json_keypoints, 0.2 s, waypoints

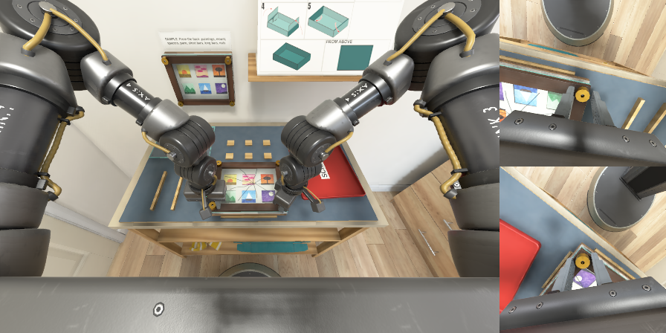R 362 -118 77, 0 0 -100, -78 62 0, 32. L 360 126 77, 0 0 -100, -1 100 0, 32. Base. Head 0 53. Camera 125 0 597, 61 0 -79, 0 -100 0
{"right": {"points": [362.1, -117.4, 196.9, 382.6, -134.3, 77.0, 341.8, -101.7, 76.8]}, "left": {"points": [360.5, 125.6, 197.4, 360.3, 152.2, 77.5, 360.6, 100.0, 77.3]}, "base": [0.0, 0.0, 0.000], "head": [0.001, 0.918]}

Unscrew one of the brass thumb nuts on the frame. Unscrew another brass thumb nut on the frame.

{"right": {"points": [362.1, -117.4, 196.7, 381.9, -134.9, 76.8, 342.3, -100.9, 76.7]}, "left": {"points": [360.5, 125.9, 197.5, 361.2, 152.4, 77.6, 359.9, 100.2, 77.4]}}
